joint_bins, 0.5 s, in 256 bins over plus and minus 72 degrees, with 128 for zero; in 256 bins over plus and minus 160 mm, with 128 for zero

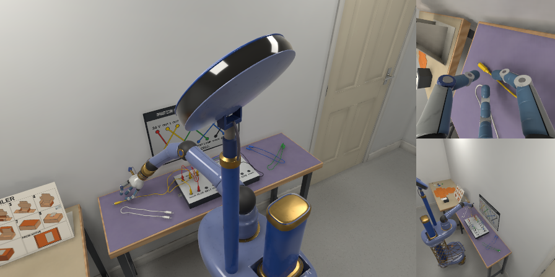R joints -6 71 16 63 53 34 74, 689 323 50, 23 70 -67, -21 -64 -74, 27, tips 0 -21 146, 19 10 146, -19 11 147. Torso joints 594. Base. Camera -504 500 1157, 69 -44 -57, -57 -82 -6

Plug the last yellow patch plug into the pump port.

119 136 123 114 125 130 138 48 128 128 128 128 128 128 128 128 128 128 128 128 128
